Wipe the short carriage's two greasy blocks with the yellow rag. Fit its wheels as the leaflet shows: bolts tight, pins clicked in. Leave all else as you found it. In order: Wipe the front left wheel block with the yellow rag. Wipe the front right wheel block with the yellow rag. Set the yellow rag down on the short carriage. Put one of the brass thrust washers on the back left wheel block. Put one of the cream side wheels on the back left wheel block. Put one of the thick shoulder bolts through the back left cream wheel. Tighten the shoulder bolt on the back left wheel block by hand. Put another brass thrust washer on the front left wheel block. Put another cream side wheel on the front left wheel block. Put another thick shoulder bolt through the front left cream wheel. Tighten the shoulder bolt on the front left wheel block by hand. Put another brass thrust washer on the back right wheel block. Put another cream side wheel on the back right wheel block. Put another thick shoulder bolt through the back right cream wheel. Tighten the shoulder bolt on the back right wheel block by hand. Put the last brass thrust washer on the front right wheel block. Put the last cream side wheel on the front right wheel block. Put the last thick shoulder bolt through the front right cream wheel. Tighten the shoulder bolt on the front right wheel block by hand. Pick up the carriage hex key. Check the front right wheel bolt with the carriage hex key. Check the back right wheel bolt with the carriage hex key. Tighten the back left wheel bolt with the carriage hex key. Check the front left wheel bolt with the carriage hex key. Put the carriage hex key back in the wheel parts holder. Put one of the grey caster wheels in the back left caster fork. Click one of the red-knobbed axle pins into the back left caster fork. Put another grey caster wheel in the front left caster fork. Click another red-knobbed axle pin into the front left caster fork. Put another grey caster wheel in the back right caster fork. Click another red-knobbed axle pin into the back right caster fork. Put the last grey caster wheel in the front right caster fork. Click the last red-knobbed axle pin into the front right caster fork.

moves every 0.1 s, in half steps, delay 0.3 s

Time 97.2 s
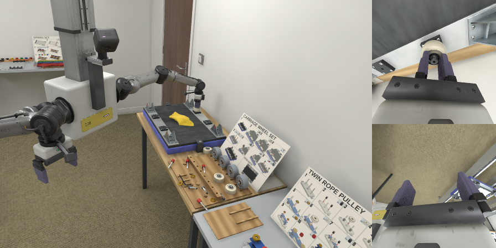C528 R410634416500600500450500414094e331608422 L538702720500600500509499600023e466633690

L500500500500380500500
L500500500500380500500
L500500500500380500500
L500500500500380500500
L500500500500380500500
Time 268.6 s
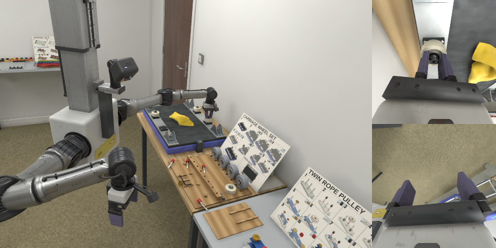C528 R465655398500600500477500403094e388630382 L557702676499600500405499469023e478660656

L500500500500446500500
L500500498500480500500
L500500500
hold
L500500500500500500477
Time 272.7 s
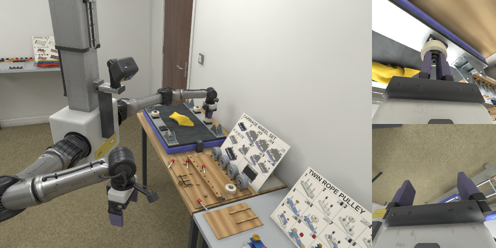C528 R465655398500600500477500403094e388630382 L557702676500600500569500428015e478659656

hold
hold
L500500500500480500500
L500500500500444500500
L500500500500414500500
L500500500500394500500
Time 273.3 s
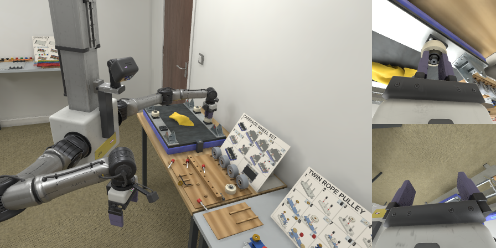C528 R465655398500600500477500403094e388630382 L557702676500600500569500428024e478659656

L500500500500384500500e498496502
L500500500500380500500
L500500500500380500500
L500500500500380500500
L500500500500380500500
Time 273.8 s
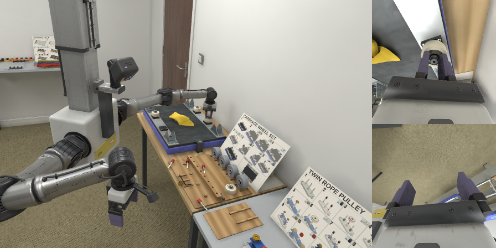C528 R465655398500600500477500403094e388630382 L557702676500600500599500488023e478659657

L500500500500380500500
L500500500500380500500e502498500
L500500500500382500500
L500500500500382500500
L500502500500380500500
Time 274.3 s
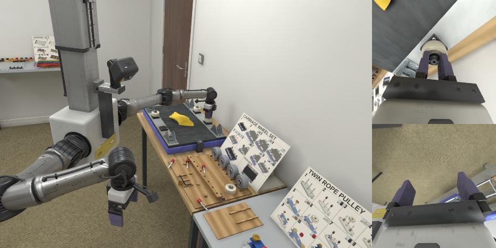C528 R465655398500600500477500403094e388630382 L557702676500600500544500590023e478660657

L500500500500380500500e500496500
L500500500500380500500
L500498500500380500500
L500500500500380500500
L500500500500380500500
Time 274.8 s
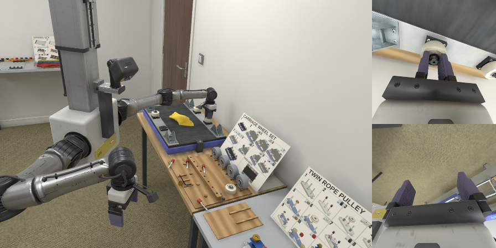C528 R465655398500600500477500403094e388630382 L557703676500600500439499579023e478660656

L500500500500382498500e497496504
L500500500500382498500
L500500500500380500500
L500500500500386500500
L500500500500396500500
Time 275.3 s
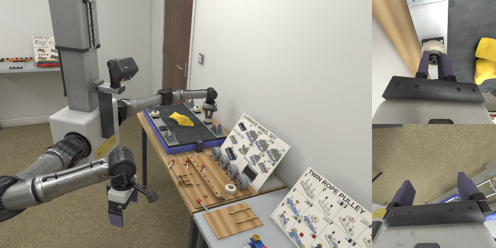C528 R465655398500600500477500403094e388630382 L557702676500600500402500480023e478660656

L500500500500424500500
L500500500500464500500
hold
hold
L500500500500502500477
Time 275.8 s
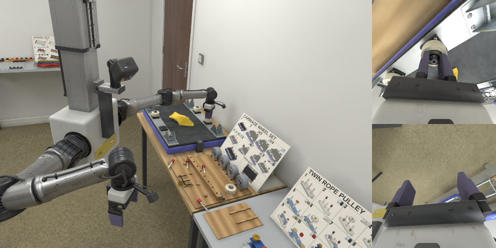C528 R465655398500600500477500403094e388630382 L557702676500600500456500410023e478660656

hold
hold
hold
hold
hold
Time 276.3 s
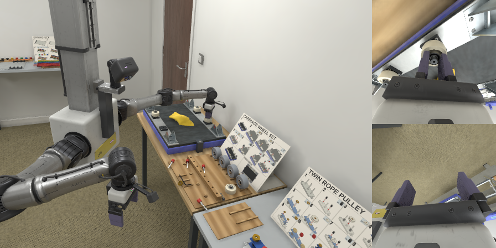C528 R465655398500600500477500403094e388630382 L557702677500600500464500407020e478660656

L500500500500506500500
L500500500500536500500
L500500500500572500500e498494502
L500500500500598500500
L500500500500612500500
